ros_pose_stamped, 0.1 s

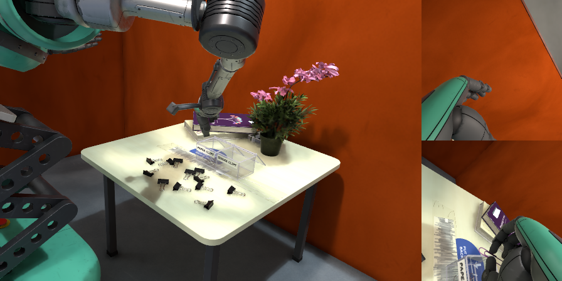R 599 -146 515, 33 11 -94, 51 82 28, 0, tips 18 35 105, 19 55 107, 6 44 65, -10 42 58, -22 41 52. L 492 346 746, 45 -88 16, -87 -47 -15, 96, tips 15 12 123, 21 -106 124, 4 -106 125, -13 -107 122, -28 -104 102. Camera -134 -839 903, 68 62 -38, 69 -72 7
right_pose: {position: {x: 0.5986, y: -0.1465, z: 0.5150}, orientation: {x: 0.284, y: 0.942, z: 0.104, w: 0.145}}
right_gripper: {position: 0.0000}
right_thumb: {thumb_x: 0.0178, thumb_y: 0.0351, thumb_z: 0.1054}
right_index: {index_x: 0.0191, index_y: 0.0554, index_z: 0.1075}
right_middle: {middle_x: 0.0063, middle_y: 0.0445, middle_z: 0.0650}
right_ring: {ring_x: -0.0096, ring_y: 0.0423, ring_z: 0.0576}
right_little: {little_x: -0.0216, little_y: 0.0412, little_z: 0.0522}
left_pose: {position: {x: 0.4919, y: 0.3465, z: 0.7458}, orientation: {x: 0.524, y: -0.380, z: 0.680, w: 0.346}}
left_gripper: {position: 0.0960}
left_thumb: {thumb_x: 0.0151, thumb_y: 0.0120, thumb_z: 0.1231}
left_index: {index_x: 0.0211, index_y: -0.1056, index_z: 0.1242}
left_middle: {middle_x: 0.0040, middle_y: -0.1062, middle_z: 0.1253}
left_ring: {ring_x: -0.0125, ring_y: -0.1069, ring_z: 0.1215}
left_little: {little_x: -0.0281, little_y: -0.1044, little_z: 0.1022}

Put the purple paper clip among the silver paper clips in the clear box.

right_pose: {position: {x: 0.5961, y: -0.1715, z: 0.5130}, orientation: {x: 0.313, y: 0.942, z: 0.075, w: 0.093}}
right_thumb: {thumb_x: 0.0184, thumb_y: 0.0359, thumb_z: 0.1042}
right_index: {index_x: 0.0196, index_y: 0.0519, index_z: 0.1056}
right_middle: {middle_x: 0.0063, middle_y: 0.0446, middle_z: 0.0650}
right_ring: {ring_x: -0.0097, ring_y: 0.0425, ring_z: 0.0575}
right_little: {little_x: -0.0209, little_y: 0.0403, little_z: 0.0528}
left_pose: {position: {x: 0.4920, y: 0.3465, z: 0.7458}, orientation: {x: 0.524, y: -0.380, z: 0.679, w: 0.346}}
